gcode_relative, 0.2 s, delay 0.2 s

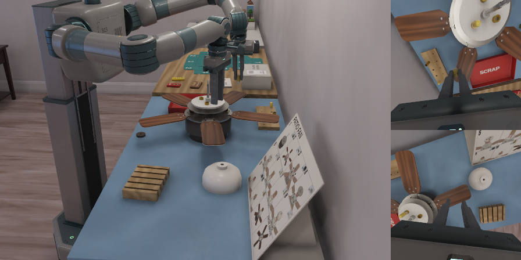R 606 -97 258, 0 0 -100, -16 -99 0, 35. L 594 268 232, -1 21 -98, -100 -9 -1, 14. Base. Camera 994 -1384 771, -31 85 -43, 94 34 -1

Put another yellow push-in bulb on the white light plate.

T1 G91 G1 X0.0 Y-0.4 Z-0.1
T2 G91 G1 X-38.5 Y-42.0 Z6.8 A0.0 B0.1 C14.4 S0.4
